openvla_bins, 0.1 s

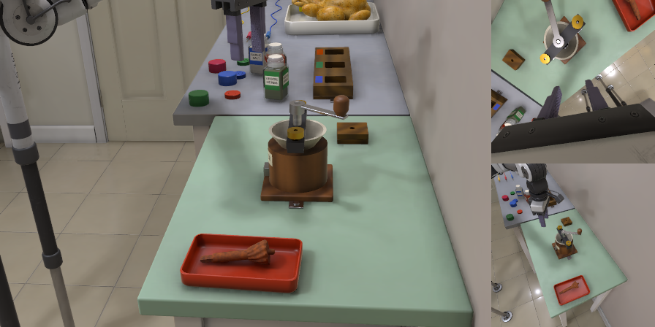R 4 -188 999, 6 90 44, -60 39 -70, 46. Camera 512, -5 -89 -44

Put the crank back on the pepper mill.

128 128 128 128 128 128 163
